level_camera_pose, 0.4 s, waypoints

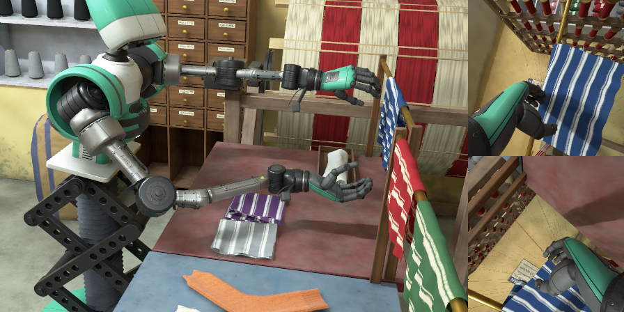R 344 538 1180, 76 -64 -14, 63 77 -12, 49, tips 15 15 124, 21 79 125, 4 79 125, -13 80 122, -28 81 109. L 385 384 1362, 86 48 15, -45 60 66, 50, tips 15 -14 125, 21 -79 126, 4 -79 125, -12 -80 121, -28 -82 109. Base. Camera 1513, 1 39 92, 100 -3 0
R586634545576436486563577488049t500500500i500500500m500500500r500500500l500500500 L596596590586548515455560566050t500500500i500500500m500500500r500500500l500500500 B500500500

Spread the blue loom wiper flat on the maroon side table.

L596602598593526527465531589050
